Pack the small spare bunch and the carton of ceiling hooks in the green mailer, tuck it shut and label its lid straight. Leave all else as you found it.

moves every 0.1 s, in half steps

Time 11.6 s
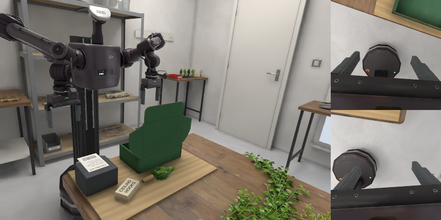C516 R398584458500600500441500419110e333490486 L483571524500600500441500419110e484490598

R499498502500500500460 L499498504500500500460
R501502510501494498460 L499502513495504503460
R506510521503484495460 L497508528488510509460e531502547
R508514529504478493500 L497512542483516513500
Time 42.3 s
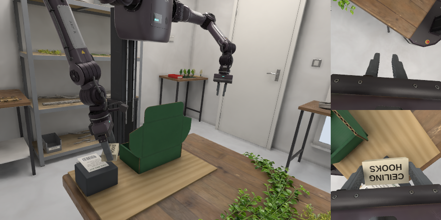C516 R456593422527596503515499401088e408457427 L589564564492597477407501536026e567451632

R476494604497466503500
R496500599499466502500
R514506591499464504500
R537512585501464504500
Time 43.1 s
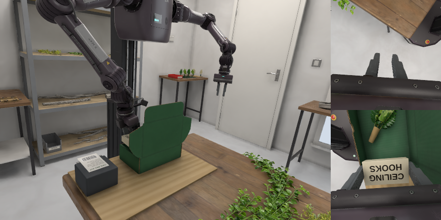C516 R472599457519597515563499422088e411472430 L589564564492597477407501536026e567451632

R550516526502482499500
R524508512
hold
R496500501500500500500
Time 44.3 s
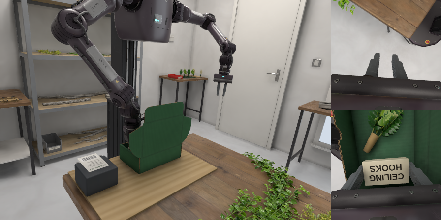C516 R477615460518597516567500426088e418488435 L589564564492597477407501536026e566451633

R498532501
R498526501
R498522501
R501520502500500500509
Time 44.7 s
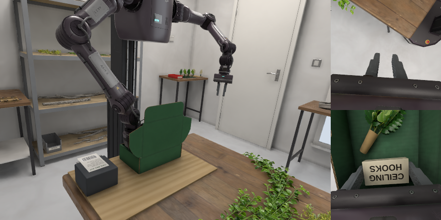C516 R477622460518597516567500426088e420493437 L589564564492597477407501536026e566451633

R500512500
hold
R498498499
hold
hold
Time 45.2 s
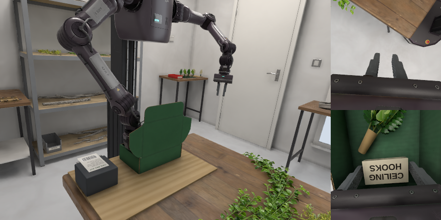C516 R477622460518597516567500426097e421494438 L589564564492597477407501536026e566451633

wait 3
R498500499
hold
R498500501
hold
hold
R498474501
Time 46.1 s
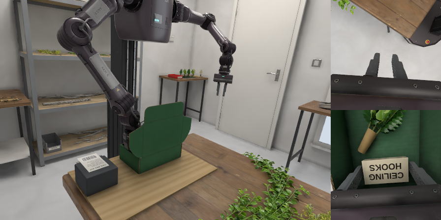C516 R477623459518597516567500426097e421494438 L589564564492597477407501536026e566451633

R498446501500500500460
R498422501500500500460
R502408506499500498460
R513408524502496493500
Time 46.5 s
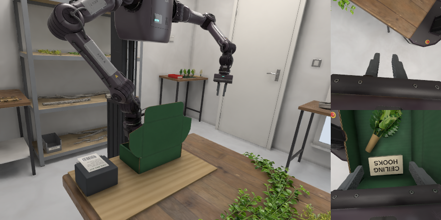C516 R478606460518597516567499426092e416483433 L589564564492597477407501536026e566451633

R527414547506492490460
R540426564509490487460
R548438572512488484462
R551442575514488482500
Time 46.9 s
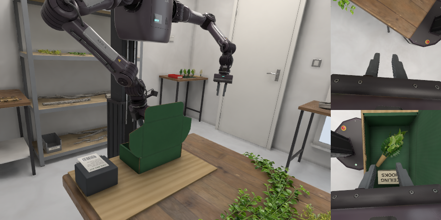C516 R486590472526594524572497431035e414477430 L589564564492597477407501536026e566451632

R552446571512488484500
R541456553511490489500
R527468532509494494500e515504496
R512484515506496498500
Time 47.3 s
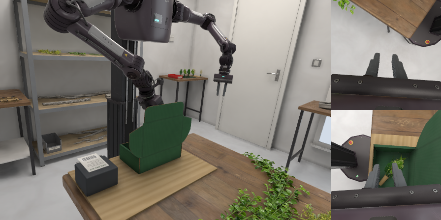C516 R495580484532589533577497436025e416479430 L589564564492597477407501536026e567451632

hold
R498500501
hold
B500500499
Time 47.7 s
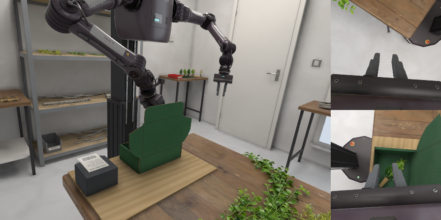C516 R496580485531589535577497437025e416479430 L589564564492597477407501536026e567451632

B497496492
B491489479
L493496498500500500500 B485482464
B479476451
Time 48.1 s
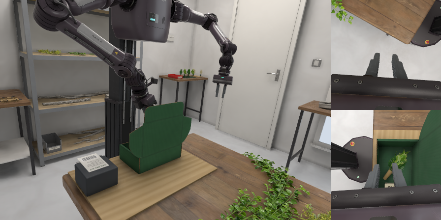C516 R484580481533589532572498431025e404479431 L584565552489597478410500544026e566451624

B475470441
L494496500 B472467435
B470466431
B470467431
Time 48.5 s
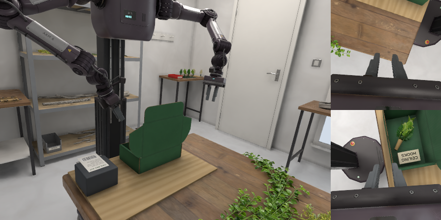C516 R450580473540588524556498417025e364479441 L562564522486597481421501561026e561451598

B472469435
B475472442
B480477451
B485482463
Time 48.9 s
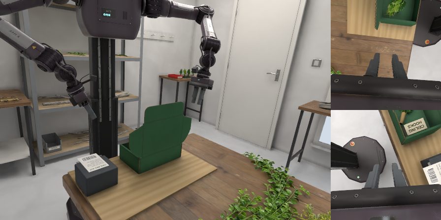C516 R422580473544588517541497409025e329479457 L540564502483597483433501574026e552451575

B491489477
hold
hold
hold
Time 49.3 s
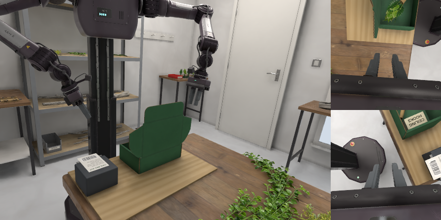C516 R419580473544588516539497408025e323479461 L538564499482597484434500576026e550451570

hold
hold
hold
hold
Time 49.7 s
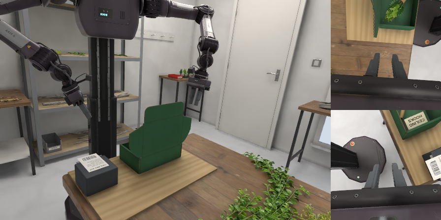C516 R418580473544589516539497408025e323479461 L538564500482597484435501576026e550451570

hold
hold
hold
R513494488502498499500 L495502489
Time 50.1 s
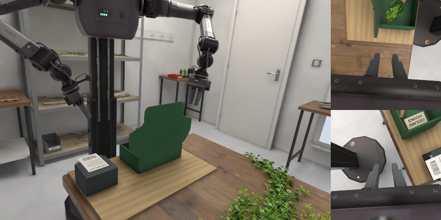C516 R419580473544589516539498408025e323479461 L538564499482597484434501576026e550451570

R528486474504496499500 L489506474e504510470
R544480457504496499500 L486510462e504516462
R560476445504494499500 L484512457502500499500
R567474442506492500500 L482512455
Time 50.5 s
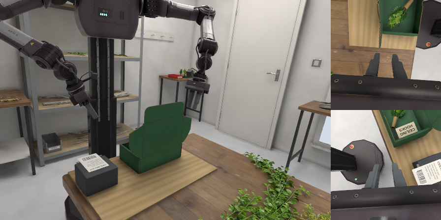C516 R430575462544587521543500410025e329484457 L535567490482597484435500576026e551453562

R570474444504492501500 L483512459
R570476446501492502500 L485510467
R571476448499490502500 L487506476
R573476449497490503500 L493502489
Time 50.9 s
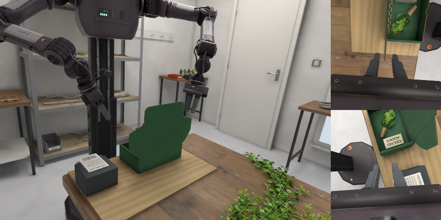C516 R447570450541588525549502413025e345491449 L532569483482597484435500576026e551455554

R576480451493490504500 L498500499
R576484451489488505500 L499500502498500501500
R576488452488488508500
R572496454485488512500 L499498502
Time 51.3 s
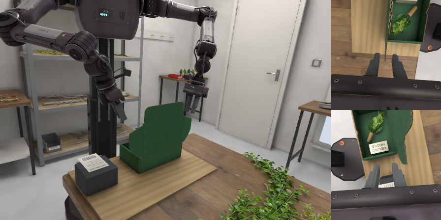C516 R465567439534592521557498418025e367493442 L532569483482597484435500576026e551455554

R565504458484486519500
R549508468487488520500
R530510480490490517500
R512506491494494510500
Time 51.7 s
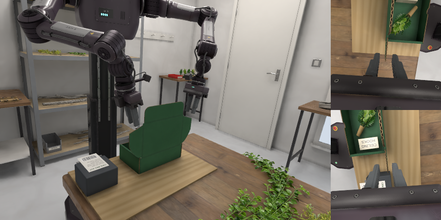C516 R475569432519597516564500423025e389489439 L533569483482597484435500576026e551455554

hold
hold
hold
R498498501
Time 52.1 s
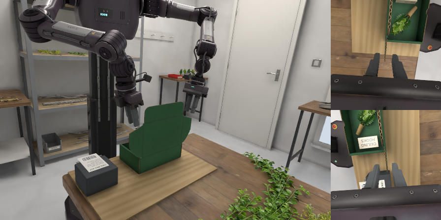C516 R474569432519597515564499423025e391488439 L532569483482597484435500576026e551455554

hold
hold
Le498520507
Le496532516
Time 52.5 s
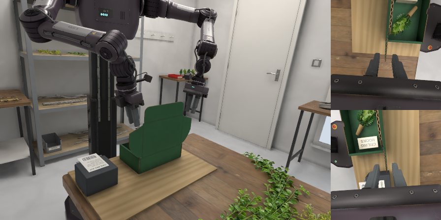C516 R475569432519597515564500423025e391488439 L532569483482597484434500576026e551457555

Le495532512
Le494530510
Le494530508
Le492532510
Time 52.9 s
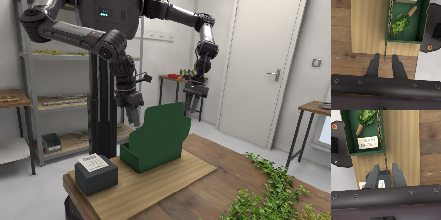C516 R475569432519597515564499423025e391488439 L532569483482597484435500576026e550463559

Le492532508
Le490534509
Le489532507
Le489532505
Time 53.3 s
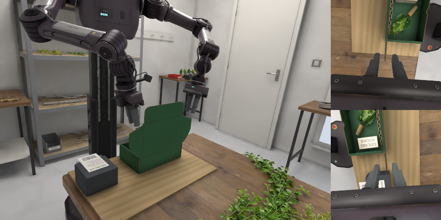C516 R475569432519597515564499423025e391488439 L532569483482597484435500576026e547470562

Le487536506
Le487534506
Le485536504
Le482538503
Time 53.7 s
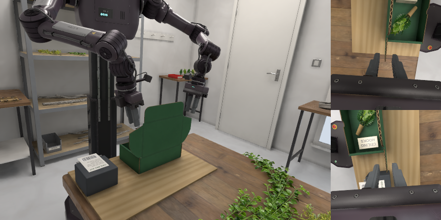C516 R475569432519597515564499423025e391488439 L532569483482597484434500576026e545477565

Le482538503
Le480540501
Le475542500
Le475542499
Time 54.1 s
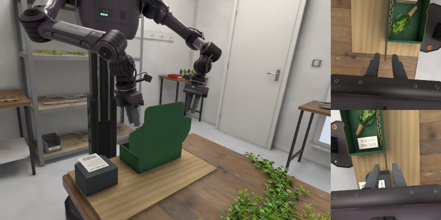C516 R475569432519597515564499423025e391488439 L532569483482597484435500576026e540485566

Le472544495
Le474540495
hold
hold
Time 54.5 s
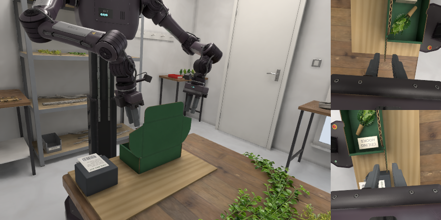C516 R475569432519597515564499423025e391488439 L532569483481597484435500576026e535493567

hold
R499512502 L495512497
R502526506 L493526496e503500487
R502534508 L490532494e500500485
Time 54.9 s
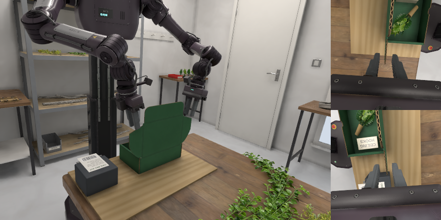C516 R475573433519597515564500423025e392489440 L532573482482597484435500576026e535493566

R502536506 L490532494
R502532506 L488532495
R501526504 L491526496
R499514502 L493514498
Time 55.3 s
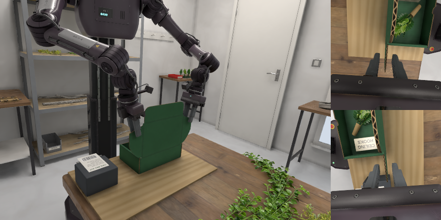C516 R476580433519597515564500423025e395491442 L530580481482597484435500576026e534495564

hold
hold
R496498501500500500496 L499496502499500498496
hold
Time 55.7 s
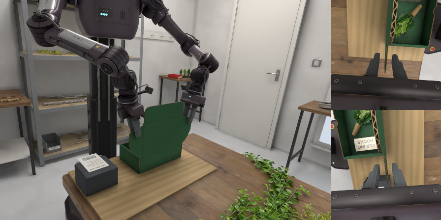C516 R476580433519597515564500423025e395491442 L530580481482597484435501576026e534495564

hold
R496498501500500500496
L496498501500500500496
R496498501500500500496 L496498501500500500496
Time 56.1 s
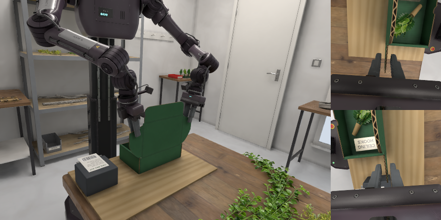C516 R476580433519597515564500423013e395491442 L530580481482597484435501576018e534495564

L496498501500500500496
R499498502499500498496 L498498501500500500496
L498498501500500500496
R496498501500500500497 L496498501500500500496
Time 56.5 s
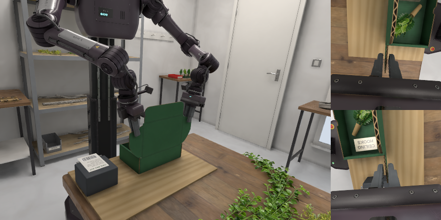C516 R476580433519597515564499423003e394491442 L530580481482597484435501576009e534495564

L496498501500500500497
R498498501500500500497 L498498501500500500497
hold
L498498501500500500497
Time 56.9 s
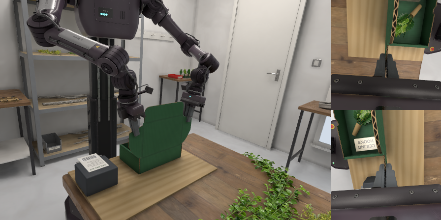C516 R476580433519597515564500424001e395491442 L530580481482597484435500576003e534495564

R496498501500502500506
hold
L497498503499498498506
R495498503500512500500 L495498503499486498500
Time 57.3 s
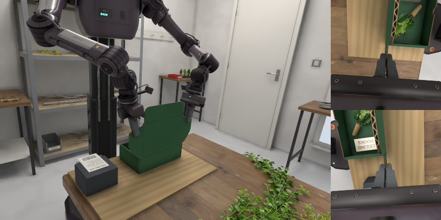C516 R476580433519597515563500422002e395491442 L530580481482597483433500574002e534495564

R494498508500526500500 L493498506500474500500
R492498510499532498500 L490498509500468500500
R492498510499534498500 L488498508500466500500
R492498510500534500500 L488498508500464500500
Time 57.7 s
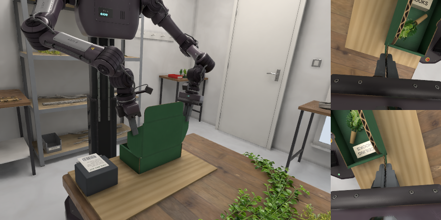C516 R475580435523597510542499409002e389495444 L528580482487597479417501555002e532495569

R494498510500534500500 L489500507500464500500
R495500512499534498500 L489500505498464499500
R495500512499536498500 L487500506498466499500
R495500514499536498500 L487498506498466499500
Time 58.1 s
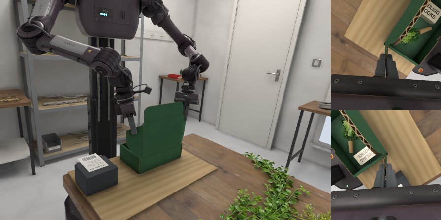C516 R474580437525597502516498401002e384498446 L526580483494597475405502531002e530496574

R495500514499534498500e486510508 L485500506498464499500
R495500514499534496500 L485500504498464499500
R495500514497534497500 L485500504498466499500
R496500516497532497500 L485500504496466499500
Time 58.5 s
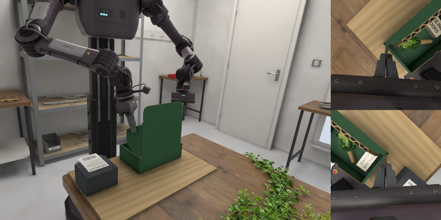C516 R474580440527596494490496401002e380501449 L524580484502596472400503504002e527497578

R494500516498532494500 L483500505493466498500
R494500516498532492500 L483502505493466498500
R496502516496534493500 L483502505493466498500
R498502515495534491500 L483502505491466496500
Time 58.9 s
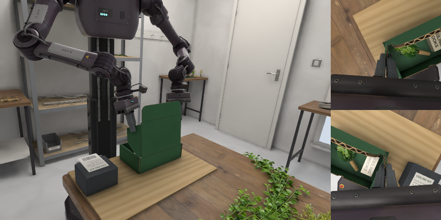C516 R473581443529594484464495407002e375505453 L521581485512594469403505477002e524499583

R496502518495532489500 L481504505491468496500
R496504518495530489500 L481504505489468497500
R496506518495530489500 L481506505489468497500
R495506518494530487500 L481506505487470497500
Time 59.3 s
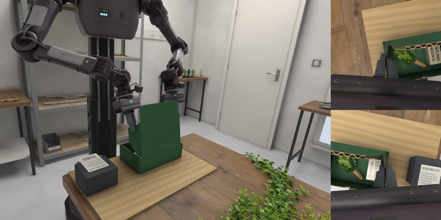C516 R473582446532591472442495419002e371507456 L517582486524591465412505452002e521499587

R495506518496530485500 L479506506485470498500
R495508520495528483500 L479508506484470496500
R495510520493526483500 L479510506484472496500
R493512521491522482500e509488481 L479512506482476495500
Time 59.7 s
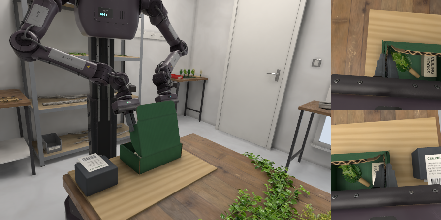C516 R472584450535585460425500434002e369507456 L514584487535585461426500433002e520500587

R491514521488518480500 L477514508479480491500
R487518522482508478500 L477518515477490485500
R482524524478500479500 L478522518476498482500
R481526522475498478500 L480526520475502478500
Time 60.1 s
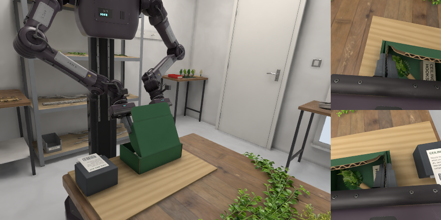C516 R469588454546570446421504438002e375503451 L510588491548571449431496428002e516505584

R482528519475498478500 L482526517475502476500e457532487
R484528517475498478500e534536549 L482528517475500476500e452534482
R485528514476500480500e517550570 L483528515475500478500
R487528514476500482500e510548576 L487526512478500479500
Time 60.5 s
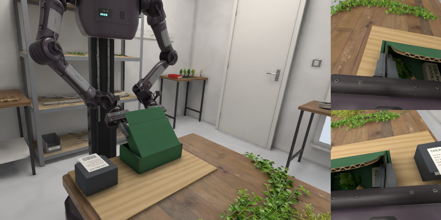C516 R466594457557550434422506437002e384510461 L507594494559549437429494430002e505512581

R489524511479500483500e507540573 L488524509481500482500e440528485
R492514508487498491500e502522547 L491514506489500489500e459516494
hold
R501500502500500500500
